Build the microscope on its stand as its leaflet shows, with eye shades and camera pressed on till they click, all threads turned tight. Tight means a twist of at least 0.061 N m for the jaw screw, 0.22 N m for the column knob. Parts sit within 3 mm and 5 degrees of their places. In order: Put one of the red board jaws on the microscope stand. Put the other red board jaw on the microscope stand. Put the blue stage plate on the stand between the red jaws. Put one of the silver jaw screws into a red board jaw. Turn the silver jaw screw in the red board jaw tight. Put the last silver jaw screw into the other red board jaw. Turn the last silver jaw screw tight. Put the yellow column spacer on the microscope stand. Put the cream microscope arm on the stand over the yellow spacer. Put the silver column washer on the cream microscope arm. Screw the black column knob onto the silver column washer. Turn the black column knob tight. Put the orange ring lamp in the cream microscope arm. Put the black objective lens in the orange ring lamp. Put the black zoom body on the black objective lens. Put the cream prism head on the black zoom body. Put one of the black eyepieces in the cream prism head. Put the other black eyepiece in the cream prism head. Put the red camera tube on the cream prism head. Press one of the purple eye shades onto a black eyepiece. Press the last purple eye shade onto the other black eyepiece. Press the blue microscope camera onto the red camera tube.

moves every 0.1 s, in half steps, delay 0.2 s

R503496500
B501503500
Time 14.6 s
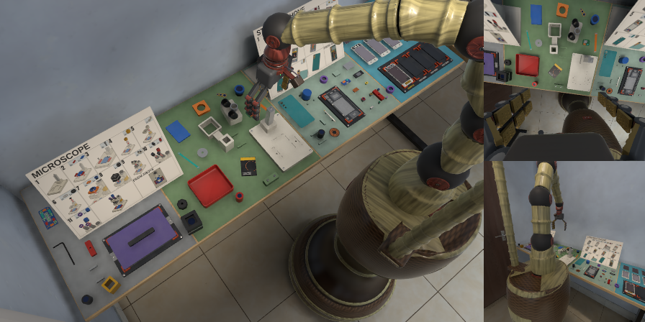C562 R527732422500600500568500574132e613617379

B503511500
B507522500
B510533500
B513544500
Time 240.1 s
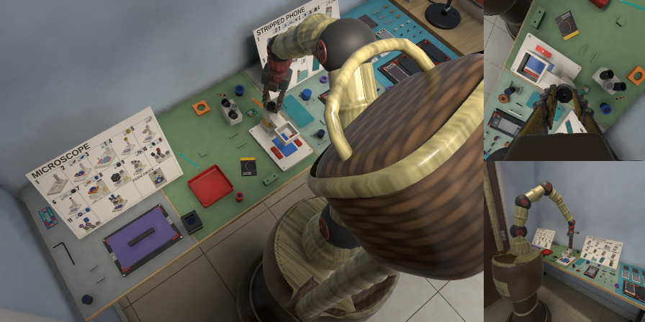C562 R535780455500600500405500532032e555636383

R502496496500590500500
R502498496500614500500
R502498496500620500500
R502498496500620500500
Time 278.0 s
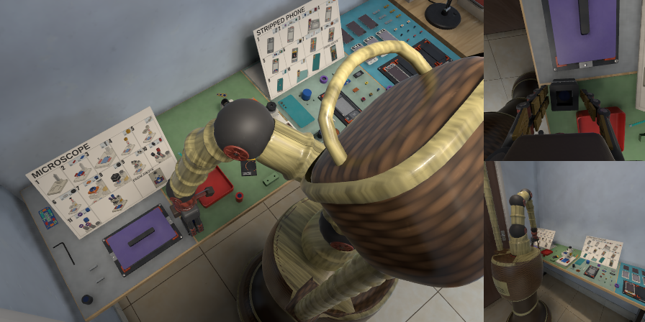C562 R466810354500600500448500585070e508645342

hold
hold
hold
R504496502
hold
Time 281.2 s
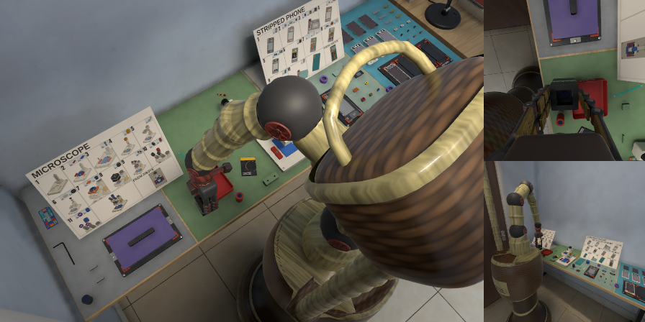C562 R481792369499600499447500585055e526632345

R586474578
R585474580501498499500
R584474582501498499500
R587476583
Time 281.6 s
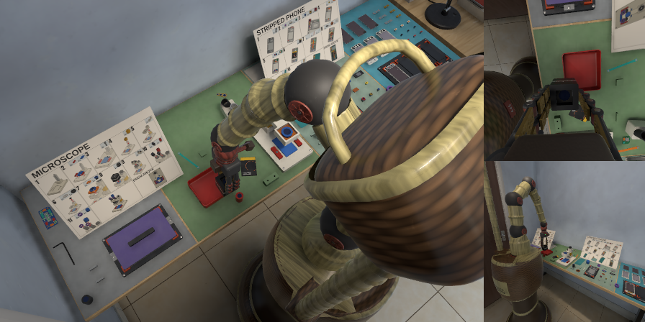C562 R498788385500600500445500584055e537628351

R586476581501496499500
R586474581
R586474581
R586474581503498497500
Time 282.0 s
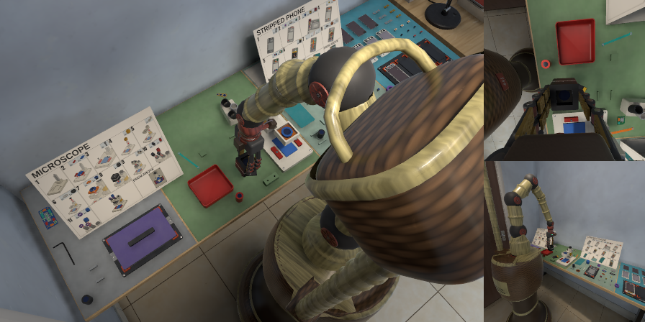C562 R517783403499600499443500582055e550625357

R583474581
R583474581503496497500
R585476580
R583480578
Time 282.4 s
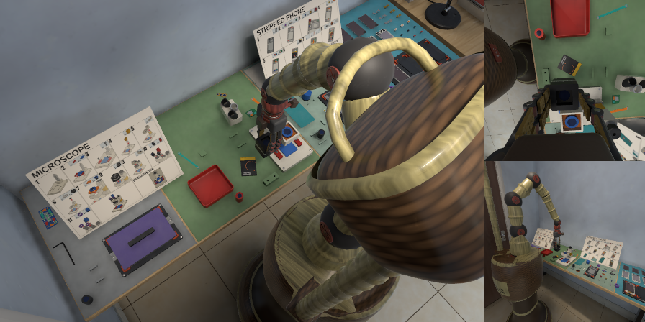C562 R534778420500600500442500582055e557625361

R576484574501498499500
R554502551
R530516529
R511516509
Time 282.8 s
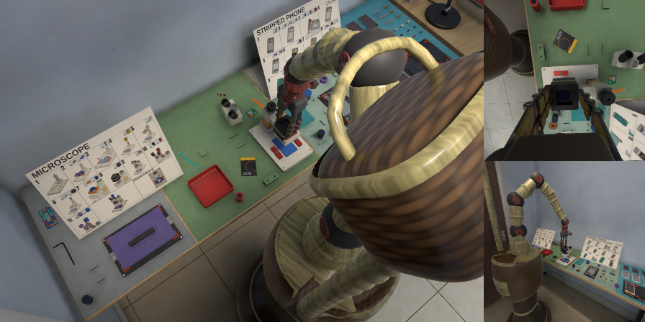C562 R549777434499600500441500581055e563626368

R503504503
R500496497
hold
hold
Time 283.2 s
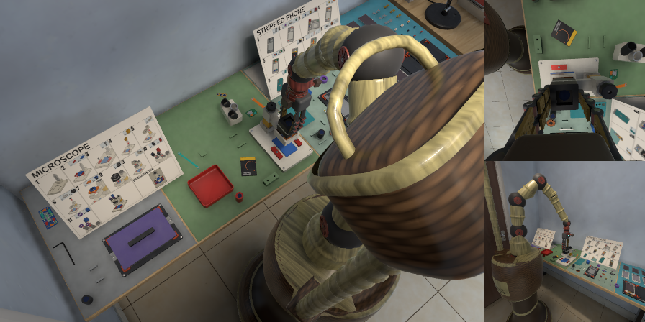C562 R550779436500600500441500581055e563628371

hold
R500496497
R499496496
hold
hold
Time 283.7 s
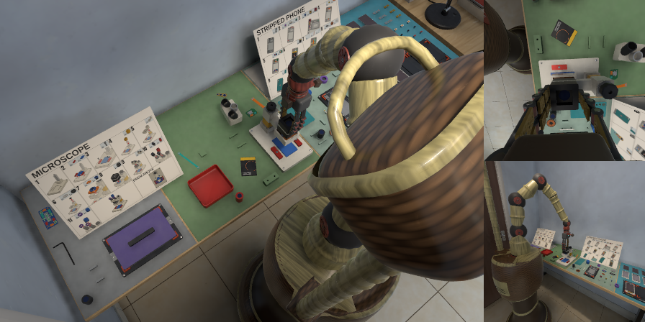C562 R550779436500600500441500581055e563628371

hold
R502498496
R502502496
R502504496
R500502497
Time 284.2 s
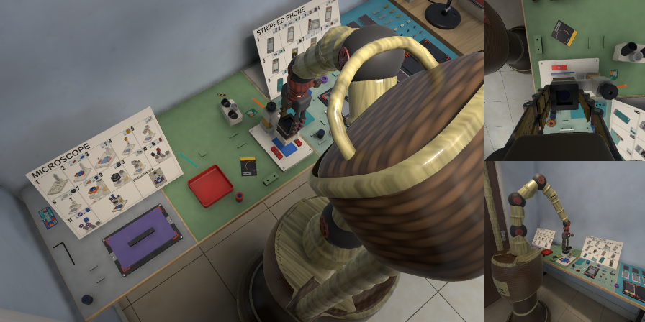C562 R550780435500600500441500581055e563628371

R500502497
R500502497
R500500497
hold
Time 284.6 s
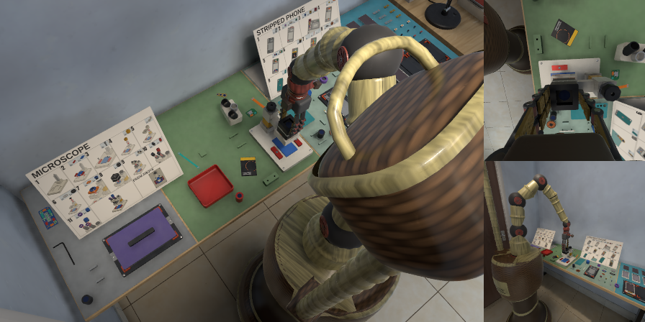C562 R550781435500600500441500581055e562629372

hold
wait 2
R500500497
R500506497
R500508497
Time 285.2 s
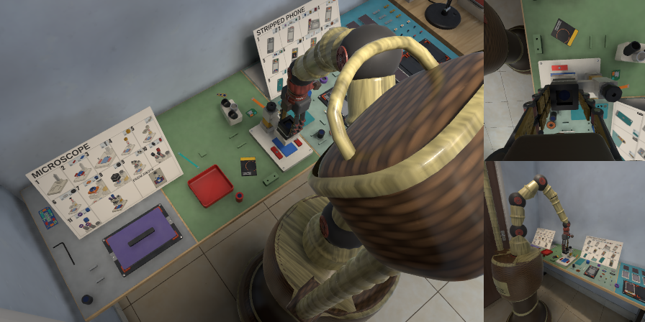C562 R550782435500600500441500581055e562629372

R500504497
R500500497
hold
hold
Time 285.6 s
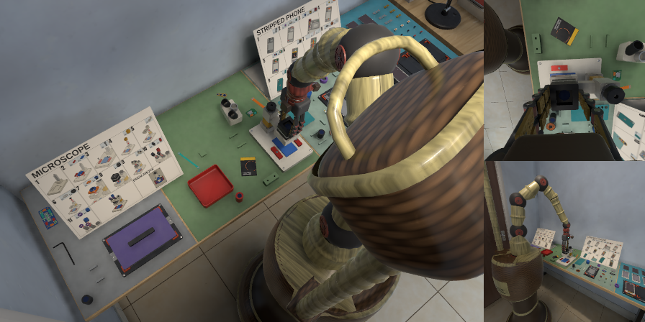C562 R550784435500600500441500581055e562630374

R500500497500500500510
hold
hold
hold
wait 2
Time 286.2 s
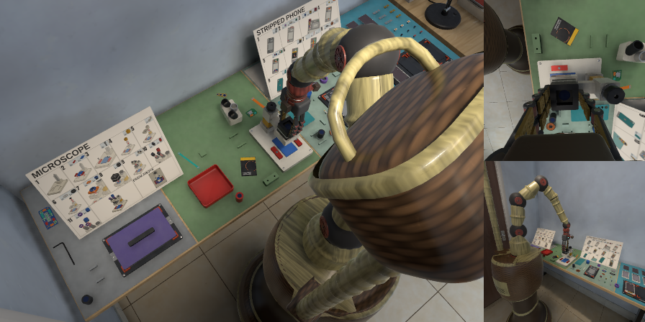C562 R550784435500600500441500581058e562630374

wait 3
R500496497
hold
hold
R500472497500500500505
R496448498500504500500
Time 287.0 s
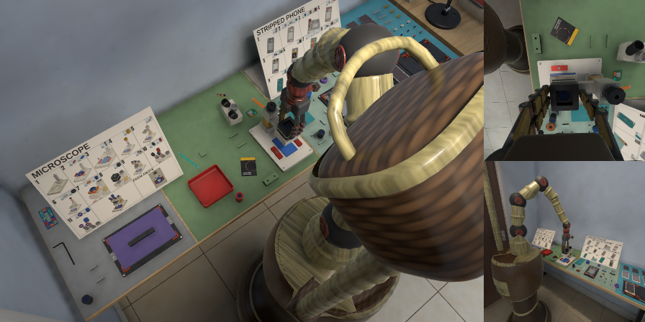C562 R550785435500600500441500581065e562630374

R477436514500522500500
R456444526500544500500
R434466544500562500500
R424488551500572500500
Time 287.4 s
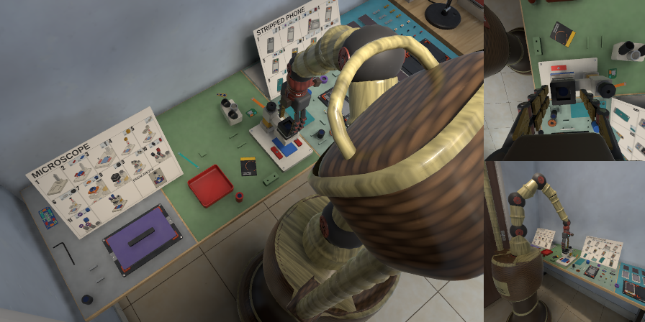C562 R547775437500600500449500586070e561627369

R421502553500576500500
R422502552501576501500
R423504549501576501500
R423504549501576501500
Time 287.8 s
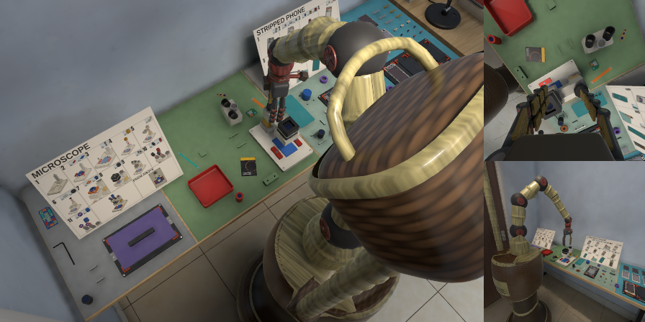C562 R532773448501600500498500600070e554631377

R421510551501576501500
R421518551501576501500
R421530551501576501500
R425544549501574501500
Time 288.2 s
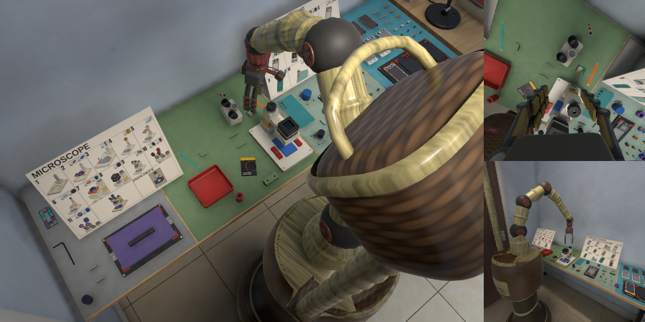C562 R515776459501600500550500587070e545638386

R438564540501560501500
R456576529503544503500
R476568515503526503500
R493550504503512503500
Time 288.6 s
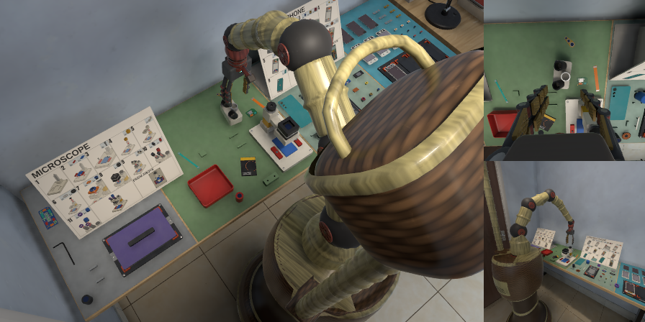C562 R502785468501600499582500558070e537648394

R500526497
hold
hold
hold
